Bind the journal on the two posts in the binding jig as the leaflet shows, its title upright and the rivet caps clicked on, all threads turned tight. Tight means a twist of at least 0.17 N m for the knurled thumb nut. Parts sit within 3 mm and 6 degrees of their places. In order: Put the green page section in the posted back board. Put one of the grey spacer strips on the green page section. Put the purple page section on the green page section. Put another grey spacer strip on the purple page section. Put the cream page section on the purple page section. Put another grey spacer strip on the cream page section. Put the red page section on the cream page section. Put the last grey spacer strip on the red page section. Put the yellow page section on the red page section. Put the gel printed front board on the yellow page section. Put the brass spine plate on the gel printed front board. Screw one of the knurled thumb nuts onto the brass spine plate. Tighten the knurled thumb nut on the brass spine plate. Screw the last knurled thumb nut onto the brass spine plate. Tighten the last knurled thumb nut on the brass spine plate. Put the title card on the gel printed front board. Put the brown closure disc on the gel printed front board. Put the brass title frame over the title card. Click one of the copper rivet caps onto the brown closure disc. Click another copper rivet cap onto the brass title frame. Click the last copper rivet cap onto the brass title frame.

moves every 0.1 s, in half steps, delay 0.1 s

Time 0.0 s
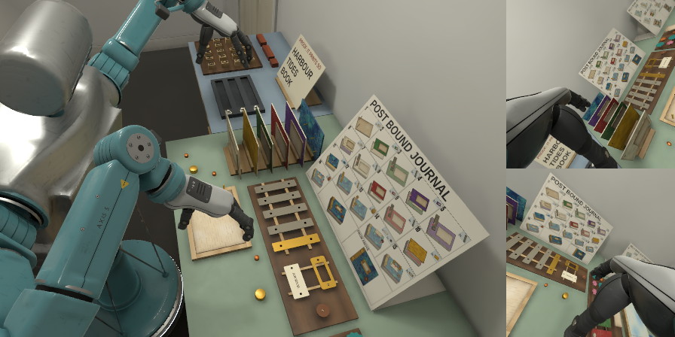C549 R485634334500600500600500490096t515488623i521606624m504606625e440603268 L484614441500600500400500510096t515512623i521394624m504394625e439599506

hold
R498494500e504506502 L498494500e508502499
R498478500e512508505 L496480500e519500494
R498462500500500498500e513504509 L496462500500500498500e525494490
R498450502e513496513 L498448500e528486485
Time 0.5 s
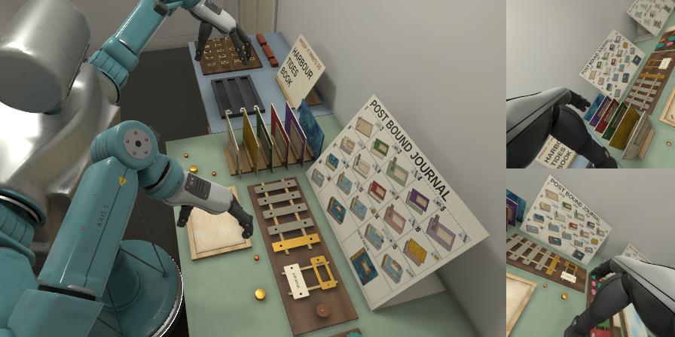C549 R485629334500600500600500490096t515488623i521606624m504606625e442604269 L483609441501600500401501510096t515512623i521394624m504394625e442598505

R498456502e509490513 L498456500e519482488
R500464500e503486510 L500466500e513480491
R500462500e501482510 L502462500e511476491
R500458500e503482512 L502456500e513474487
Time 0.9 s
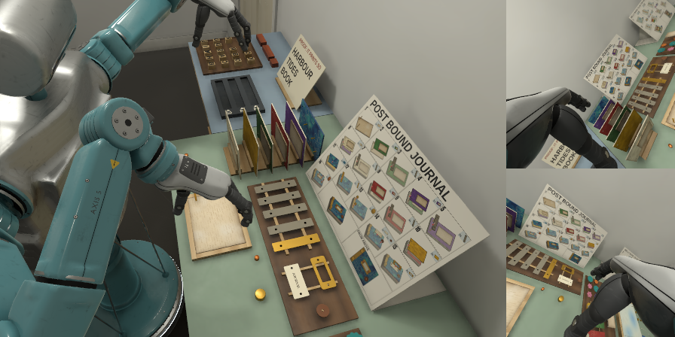C549 R485620334501600500600499490096t515488623i521606624m504606625e443601271 L483600441501600500401501510096t515512623i521394624m504394625e446594502

R502462498e505488513 L502462500e515478487
R504472498500500502500e505494513 L504472498500500502500e513486489
R504488500e505506511 Le513498491
Re505510509 L502498500
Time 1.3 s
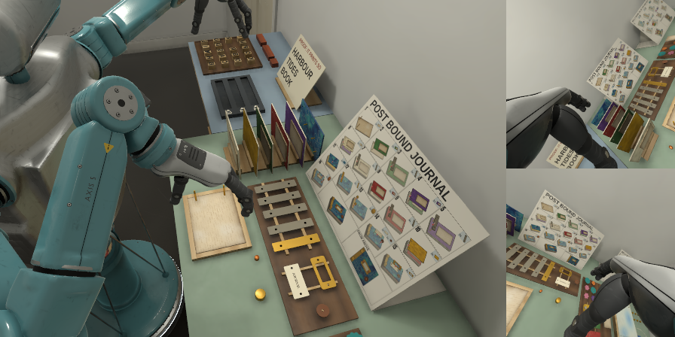C549 R485614334500600500600500490096t515488623i521606624m504606625e444600274 L484594441500600500400500510096t515512623i521394624m504394625e448591500

L502502500
hold
hold
hold
B500499507
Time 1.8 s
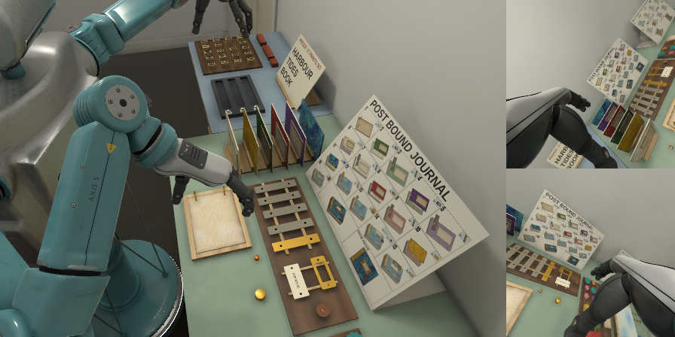C549 R485614334500600500600500490096t515488623i521606624m504606625e444601274 L484594441500600500400500510096t515512623i521394624m504394625e449591500

B500497521
R500500500 B500494538
B500491552
B501489562
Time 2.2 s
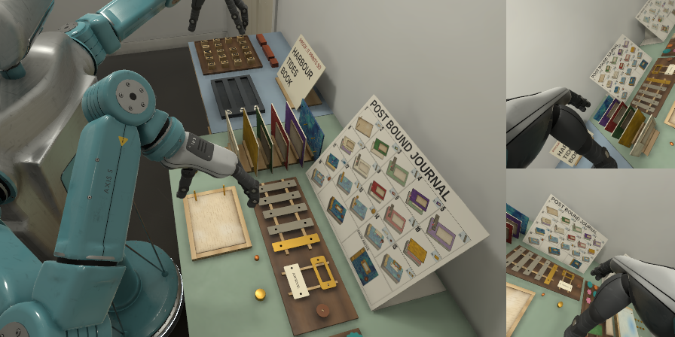C549 R489614342500600500600500498096t515488623i521606624m504606625e455601280 L479594448500600500400500502096t515512623i521394624m504394625e436591504

B501489566
B501490564
B500491557
B500492546
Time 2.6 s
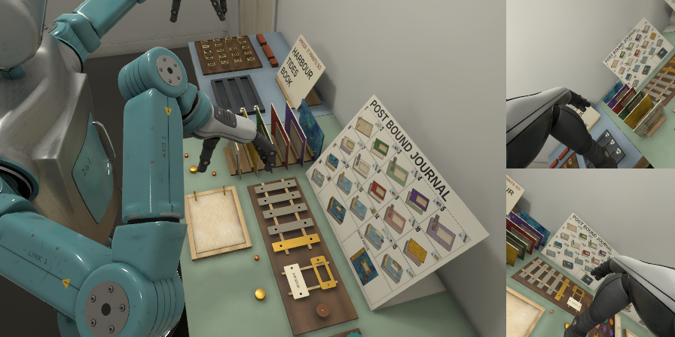C549 R495614360500600500598500517096t515488623i521606624m504606625e474601293 L465594463500600500402500483096t515512623i521394624m504394625e413591510

B500495531
B500498514
hold
hold
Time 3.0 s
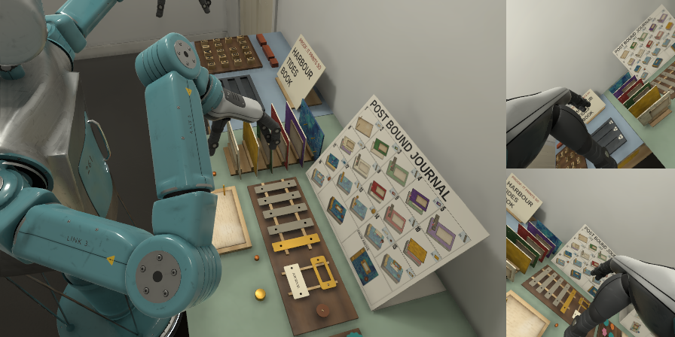C549 R497614368500600500597500525096t515488623i521606624m504606625e479601297 L459594468500600500403500475096t515512623i521394624m504394625e405591510

hold
hold
hold
R493542488500476500500t500505501i500495501m500495500e479516450 L521538475500522500500t500496501i500505501m500505500e489506508
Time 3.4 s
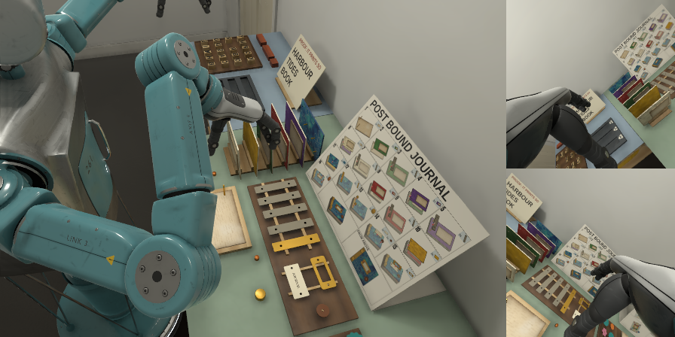C549 R497614368500600500597500525096t515488623i521606624m504606625e479601297 L459594468500600500403500475096t515512623i521394624m504394625e406591510

R484586473500452500500t500510501i500490501m500489500e456542410 L544576450500544500500t500490501i500510501m500511500e487516509
R480608464500442500500t500510501i500488501m500488500e443564402 L553594437500552500500t500489501i500512501m500512500e502532505
R481606466502440501500t500512500i500488500m500488500e436570412 L553596437500554500500t500488500i500512500m500512500e523548498
R482606469502440501500t500512500i500489500m500488500 L551598440500554500500t500488500i500511500m500512500e534558494
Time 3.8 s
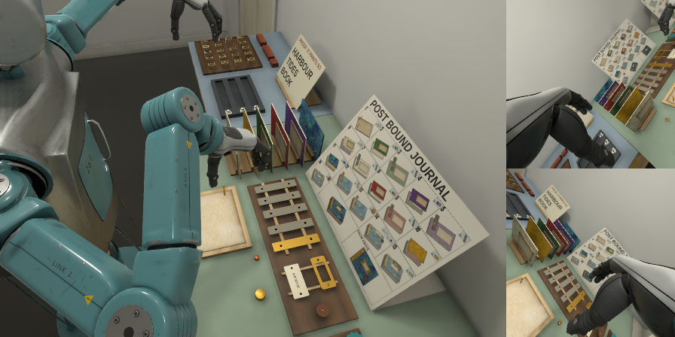C549 R493637361500600500577500564075t515501624i521591626m504592625e468612279 L470614455499600500401499514076t515499624i521409626m504408625e407597511

R481606466500440500500t500512500i500489500m500488500 L554596439498554499500t500488500i500511500m500512500
R481604466500440500500t500513500i500489500m500488500 L553594437498554499500t500487500i500512500m500512500
R482596469500444500500t500512500i500488500m500488500 L552594438498554499500t500488500i500512500m500512500
R490562480500466500500t500511500i500488500m500488500 L552596438499554497500t500489500i500512500m500512500
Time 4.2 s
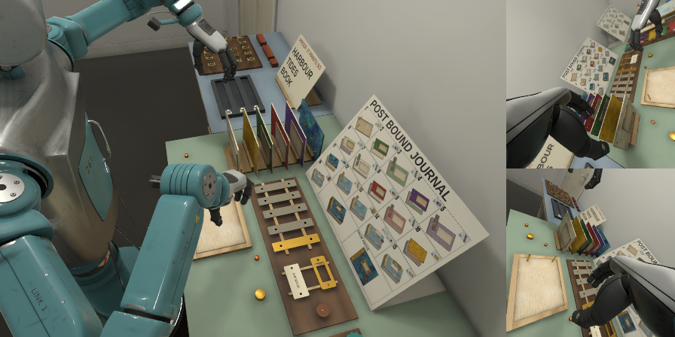C549 R489656355500600500549500587050t515514624i521579626m504579625e455619266 L480631444499600500411499546050t515486624i521422626m504421625e416608507

R497524492t500510500i500488500m500488500 L550590442499550497500t500490500i500512500m500512500
R500502500500498500500t500509500m500489500 L531558464499532497500t500491500i500513500m500512500
Rt500509500i500494500m500495500 L511522485t500490500i500513500m500512500
Rt500503500i500496500m500496500 L501502498t500490500i500506500m500511500
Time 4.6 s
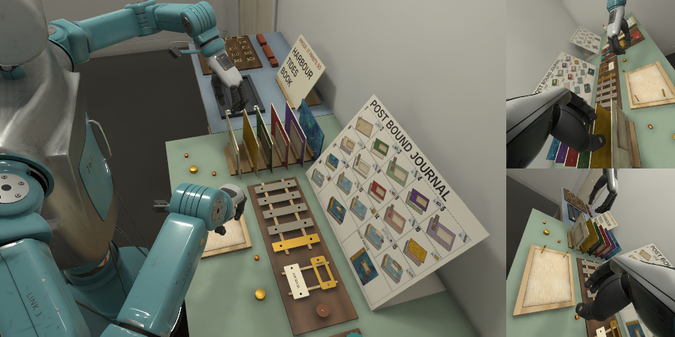C549 R489659354500600500544500590026t515525625i521567626m504566625e453619265 L487644436500600500425500566024t515475625i521437626m504436626e422616503

Rt500504500 L500500500500500500500t500489500i500506500m500506500
Rt500503499i500496499m500497499 Lt500498499i500504499m500501499
Rt501511497i500492497m500495498 Lt501486495i499513496m500506497
R506502510506504505500t500501500i500501500m500500499 Lt500497500i500502500m500502500
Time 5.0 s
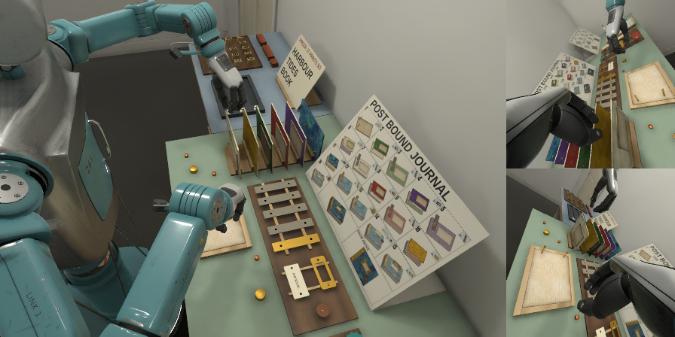C549 R489659354500600500544500590017t515531624i521562625m504563625e453619265 L487644436500600500425500566008t516465623i521445625m504442625e422616503

R527510537524516518500i500502501m500501501 Lt501489497i500506498m500504499
R545518564541526531500 Lt499507502i501495501m500498501
R555522575547532536500m500501501 Lt499503502i500496501
R554522577550534535500 Lt499504502i500496501m500498501
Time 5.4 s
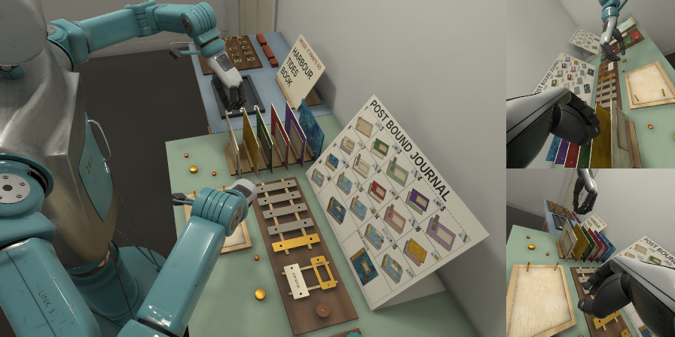C549 R496661366483595525559490580019t515530624i521564626m504564625e458626270 L487644436500600500425500566005t515463624i521445625m504443625e422616503

R552524576550534535500
R552526576550534535500e517552544
R552526576552534536500
R551526578552534536500
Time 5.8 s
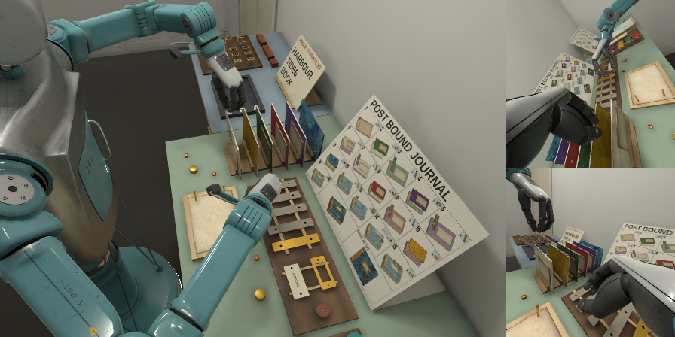C549 R508666386470570565582483555020t515529624i521564626m504564625e461637280 L487644436500600500425500566006t515464625i521443625m504443625e422616503

R551528580549534537500
R549530579549534537500
R548528581550534535500
R541526571545532531500
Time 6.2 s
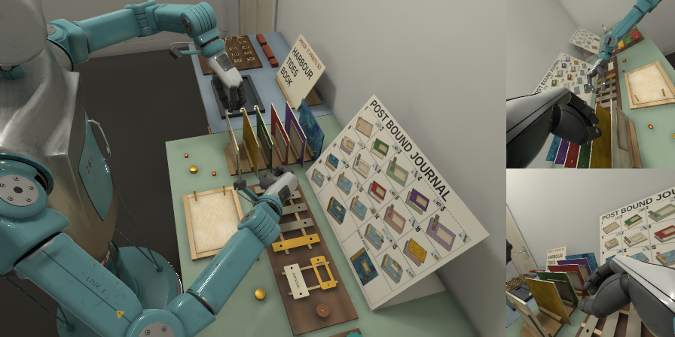C549 R517670401473539588594490533020t515529624i521564626m504564625e461652295 L487644436500600500425500566006t515464625i521443625m504443625e422616503

R524516543526520519500
hold
hold
hold
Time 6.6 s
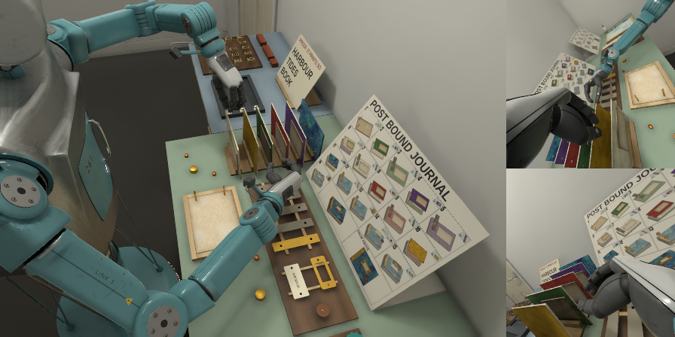C549 R520671407478526594597495524020t515529624i521564626m504564625e460657301 L487644436500600500425500566006t515464625i521443625m504443625e422616503

R494510526500498500500
R489516550
R487516556
R492512545500500500500e513496528
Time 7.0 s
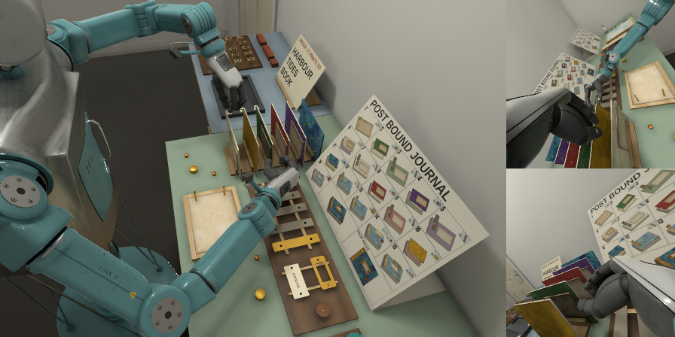C549 R518674416477526594597495525020t515529624i521564626m504564625e461659307 L487644436500600500425500566006t515464625i521443625m504443625e422616503

R492510540e512494526
R492508536
R493504523
hold
